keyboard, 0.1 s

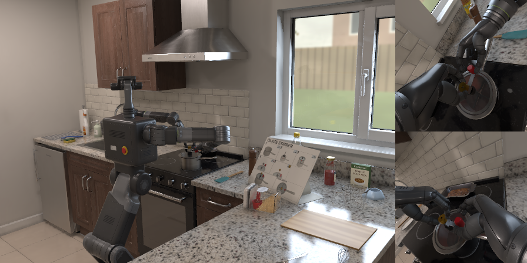R -18 591 2423, -71 47 53, 60 0 80, 35, tips 15 22 124, 24 72 126, 7 72 125, -10 40 66, -21 39 60. L -72 580 2457, -1 100 1, -99 -1 -15, 18, tips 16 -31 124, 24 -65 125, 7 -64 125, -10 -40 61, -21 -40 55. Base. Camera 744, 0 19 98, 100 3 0

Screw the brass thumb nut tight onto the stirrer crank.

R> x1 L> e8 x15 little 0 -1 -1
